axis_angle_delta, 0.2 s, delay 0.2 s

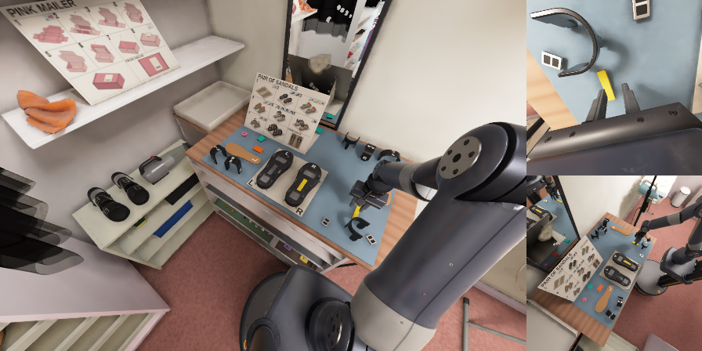R 483 70 60, 0 0 -100, -1 100 0, 29. Base. Camera 1 196 707, 48 34 -81, 58 -82 0

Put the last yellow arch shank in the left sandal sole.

position: 0.2 -1.7 -1.3; rotation: -0.99 -0.14 0.09 0.4
base: 0.0 0.0 0.0
